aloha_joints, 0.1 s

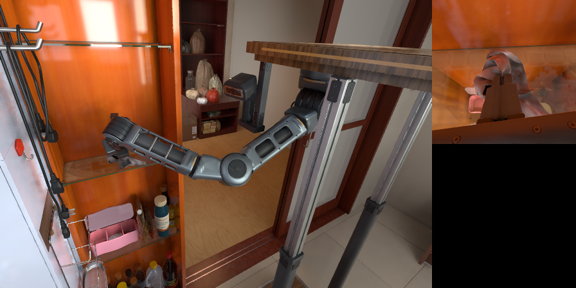R joints -98 62 44 67 -79 -84 -140, 619 657 1168, 73 -2 -69, 9 -99 12, 3. Torso joints 494. Camera -186 720 1589, 76 -47 -45, -50 -86 5
[-1.714, 1.076, 0.762, 1.169, -1.373, -1.466, -2.437, 0.04, 0.494]

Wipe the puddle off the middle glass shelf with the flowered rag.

[-1.684, 1.159, 0.723, 1.081, -1.395, -1.503, -2.421, 0.00, 0.494]
